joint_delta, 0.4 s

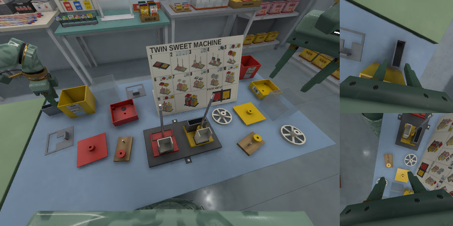R joints 135 62 -99 115 -112 128 -125, 420 -293 302, -1 1 -100, 72 69 0, 60. L joints 110 52 -123 58 -109 92 94, 559 529 74, -10 18 -98, 90 44 -1, 44. Torso joints 251. Base. Head 0 54. Camera 176 0 496, 59 0 -81, 0 -100 0

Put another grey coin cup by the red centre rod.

R499500500500500499500500 L444483513463520455509500 B500500500
